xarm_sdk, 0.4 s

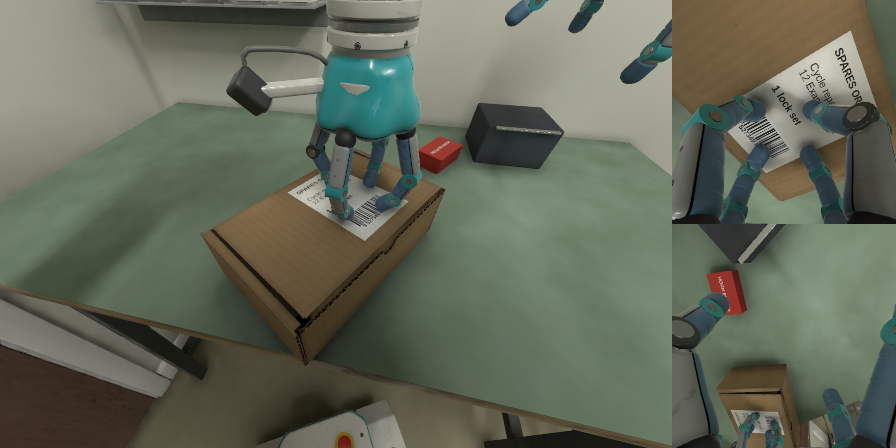R 371 -367 1013, 16 0 -99, -89 42 -15, 108, tips 0 -61 123, 96 0 108, 0 60 124, -96 0 109. L 344 -102 899, -1 0 -100, 70 71 -1, 41, tips 0 29 123, 28 0 124, 0 -26 123, -29 0 124. Base. Head -16 46. Camera 153 -21 1063, 67 -19 -72, -27 -96 0
right.set_servo_cartesian([371.5, -366.7, 1013.2, -171.5, 3.7, -114.7])
right.set_gripper_position(725)
right.move_thumb(0.0, -60.6, 123.5)
right.move_index(96.2, 0.0, 108.5)
right.move_middle(0.0, 60.5, 123.7)
right.move_ring(-95.9, 0.0, 108.5)
left.set_servo_cartesian([344.0, -101.5, 898.7, -179.6, -0.2, 135.4])
left.set_gripper_position(280)
left.move_thumb(0.0, 28.8, 123.4)
left.move_index(28.1, 0.0, 123.5)
left.move_middle(0.0, -26.1, 122.9)
left.move_ring(-28.8, 0.0, 123.9)
base.move(0.0, 0.0, 0.0)
head.move(-16.0, 46.0)

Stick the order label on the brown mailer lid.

right.set_servo_cartesian([371.6, -367.4, 1012.5, -171.6, 3.7, -114.7])
right.set_gripper_position(792)
right.move_thumb(0.0, -65.6, 123.5)
right.move_middle(0.0, 65.5, 123.7)
right.move_ring(-96.0, 0.0, 108.4)
left.set_servo_cartesian([340.8, -103.0, 885.0, -179.7, -0.4, 135.2])
left.set_gripper_position(381)
left.move_thumb(0.0, 28.2, 123.0)
left.move_index(30.1, 0.0, 124.2)
left.move_middle(0.0, -41.3, 125.6)
left.move_ring(-28.5, 0.0, 123.3)
base.move(-0.2, 0.0, 0.0)
head.move(-15.8, 46.1)
